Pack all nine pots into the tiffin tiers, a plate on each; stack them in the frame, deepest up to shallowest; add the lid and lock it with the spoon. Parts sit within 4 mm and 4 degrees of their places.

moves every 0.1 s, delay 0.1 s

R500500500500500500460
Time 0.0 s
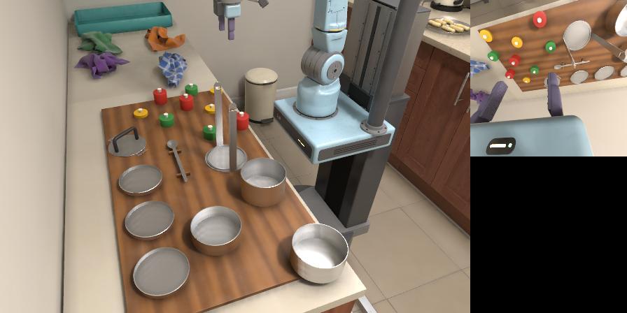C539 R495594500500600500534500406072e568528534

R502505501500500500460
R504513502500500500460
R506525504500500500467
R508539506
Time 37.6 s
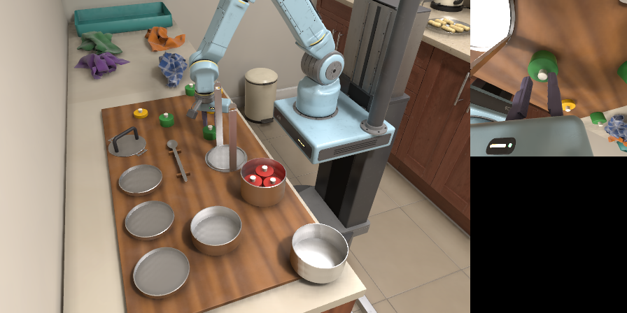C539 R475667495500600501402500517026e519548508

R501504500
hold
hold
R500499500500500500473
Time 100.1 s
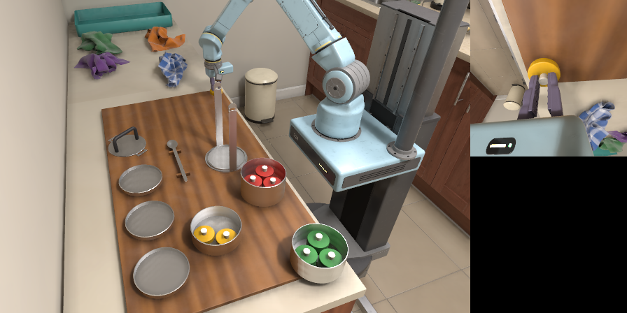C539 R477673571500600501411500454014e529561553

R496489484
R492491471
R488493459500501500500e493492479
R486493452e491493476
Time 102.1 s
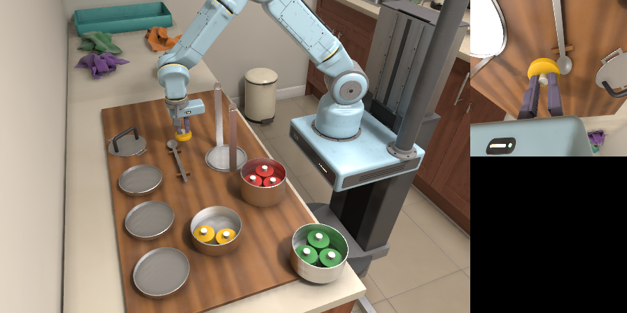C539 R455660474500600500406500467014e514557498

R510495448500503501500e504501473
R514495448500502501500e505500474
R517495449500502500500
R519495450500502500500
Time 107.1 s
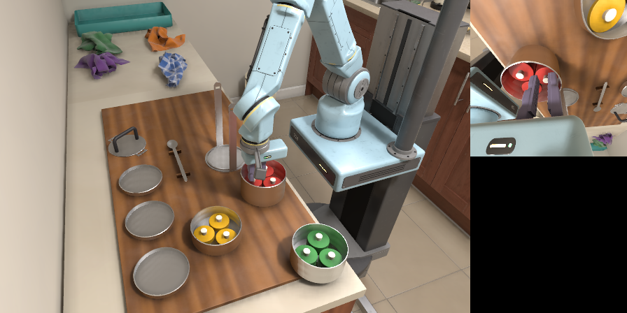C539 R511653417499600500405499469015e541546466

R537499530500497499500e520484519
R532499526500498500500e520487515
R524500518e515491511
R515500511
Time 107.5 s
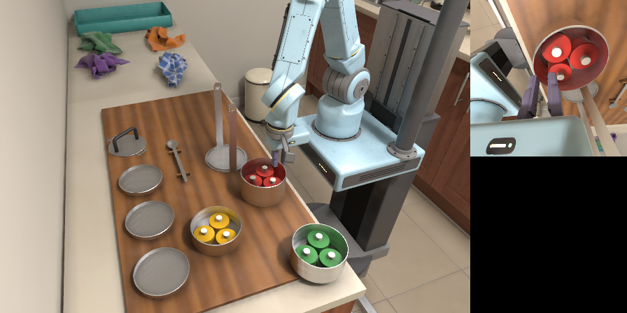C539 R526653429499600499406499465015e551539474

R507500506
hold
hold
hold
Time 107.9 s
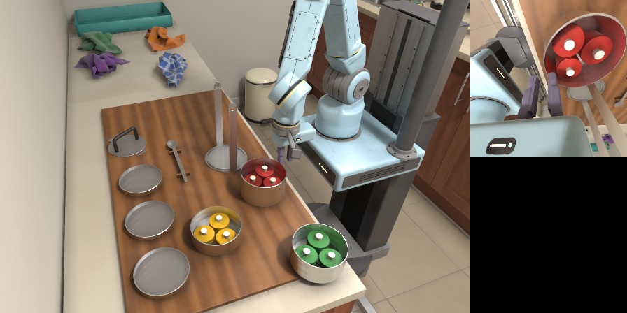C539 R529653432499600499406499465015e553537476

hold
R501509500500499500500
R502519500
R502525500
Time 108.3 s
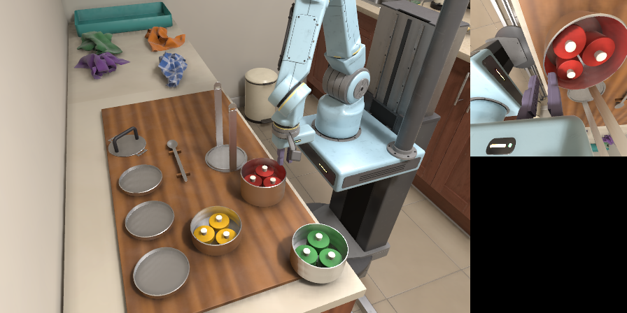C539 R529656432499600499406499465015e552538475

R502526500
R501521500
R501514500
R501507501
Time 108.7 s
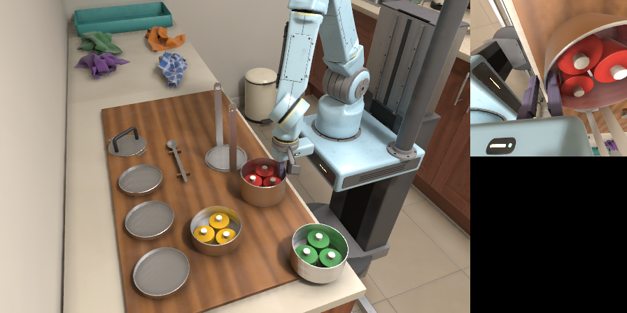C539 R530666432500600500406499465015e547542468

hold
R500500500
R500500500500500500485
hold
hold
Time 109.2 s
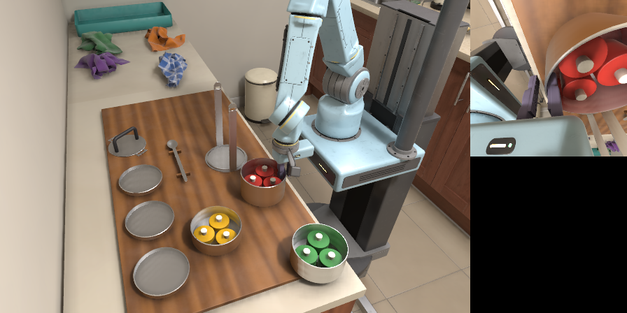C539 R530667432500600499406499465015e547543467

hold
hold
hold
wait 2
R500491500
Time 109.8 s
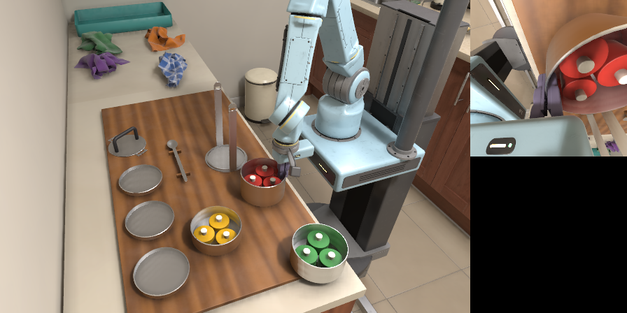C539 R530667432500600500407499464002e547543467

R500480501
R500465507
R501454514
R503454527
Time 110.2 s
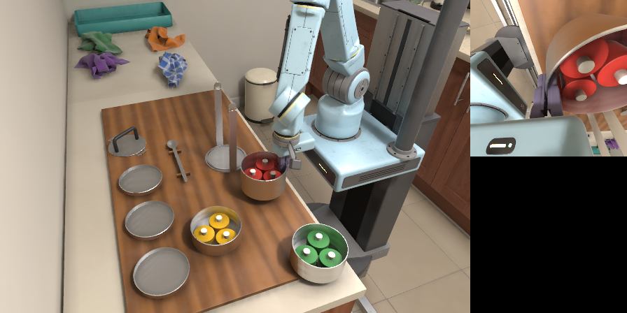C539 R530659433500600500406500465002e551539473

R505463538
R505473546
R505481550
R501485552
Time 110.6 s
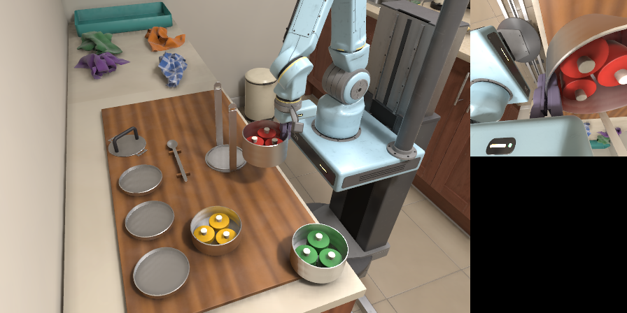C539 R532643448500600499406500465002e567531490

R496486551
R487487541
R479489530
R472495517
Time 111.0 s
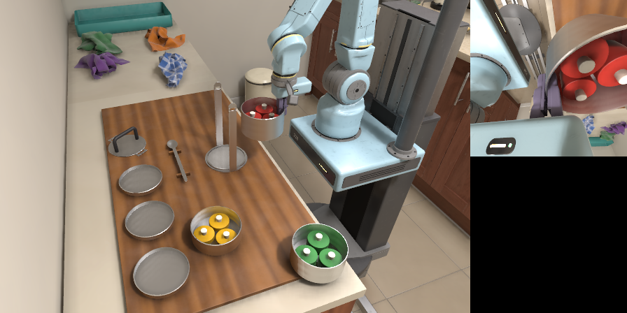C539 R530637469500600499406500465002e580528499

R471505507
R474522502
R480537501
R488544501
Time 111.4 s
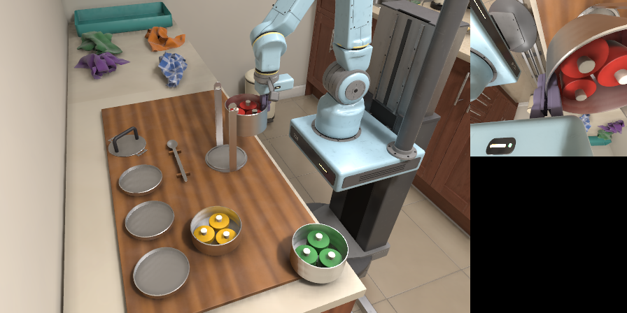C539 R518640473500600500406500465002e569530497

R494543500
R498533500
R500520500
R501509500
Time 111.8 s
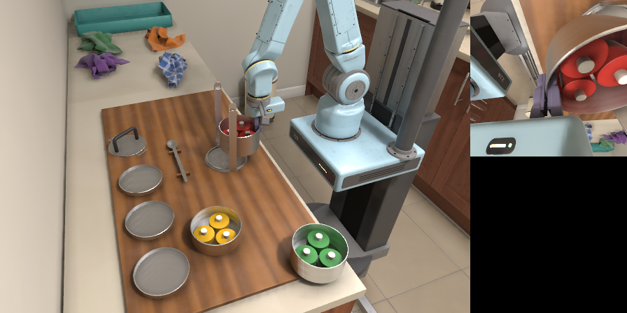C539 R515658474500600500406500465002e550535491

hold
hold
hold
R494499498499499502500
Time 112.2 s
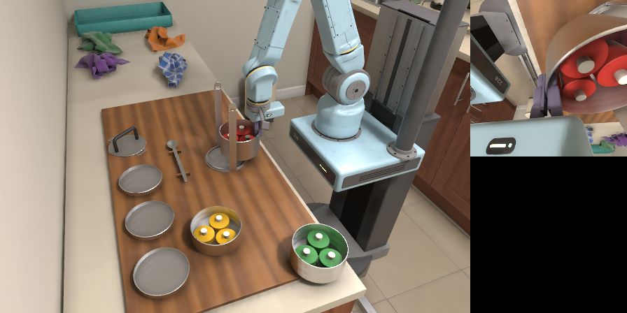C539 R515661474500600500406500465002e547536490

R488500496
R483502494
R482502494
R484501495e489506501
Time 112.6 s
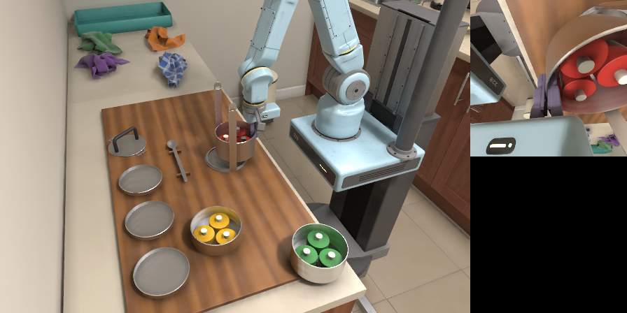C539 R511662472499600499407499464002e544538489

R487501496
R491502497
R495503498
R498504499
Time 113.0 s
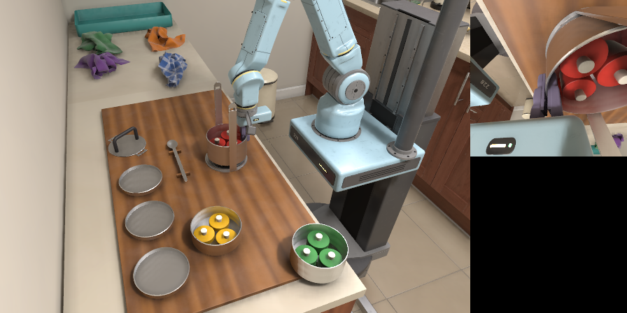C539 R505663470499600499407499464002e540540489

R500504500
R500502500
R500500500
hold
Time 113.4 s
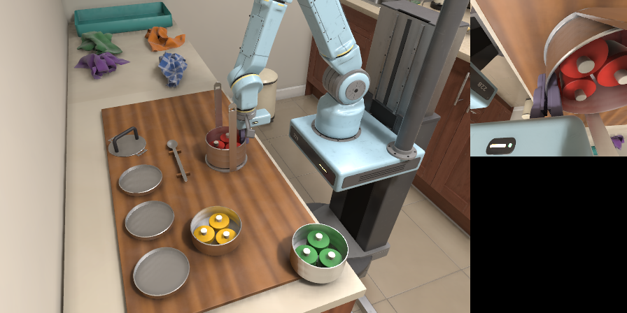C539 R504665470499600499407499464002e538541488

hold
R500500500500499500510
R500500500500499500507
hold
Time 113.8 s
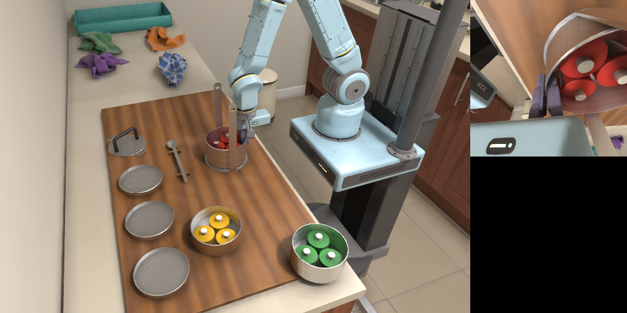C539 R504666470500600499407499463008e537541488

hold
hold
hold
R499491500
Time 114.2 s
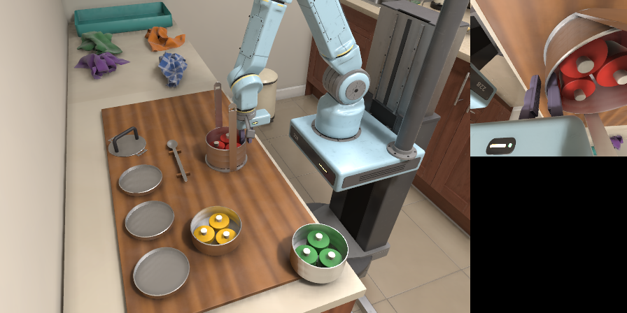C539 R504665470499600499407499463013e537541488

R499482499
R499476499
R500475499
R505480495
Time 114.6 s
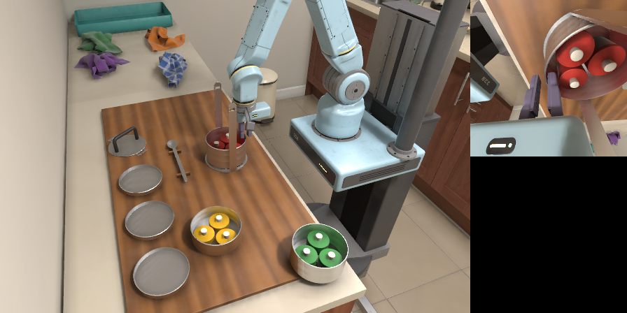C539 R504658470499600499407499463013e543538490

R511487487500500500503
R520494475500500500503
R526498465500500500503
R522501456500501500503
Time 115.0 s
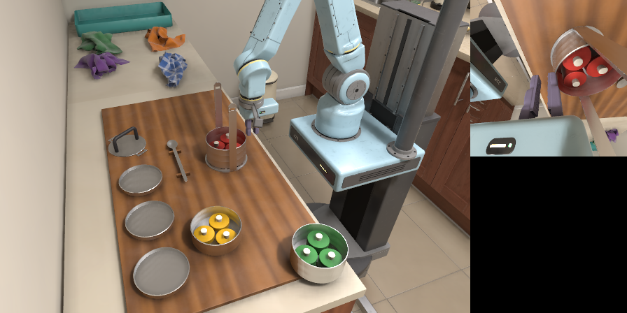C539 R511653462499600499407499463013e550535489

R511502451500501500503
R497503449
R487502449
R478502449
